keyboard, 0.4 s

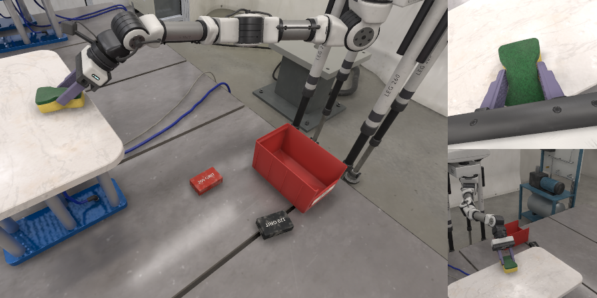R -365 392 538, -75 58 -31, -37 1 93, 44. Camera 688, 4 72 69, 100 -6 0

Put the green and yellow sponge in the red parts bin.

> d16 f1 s10 x2
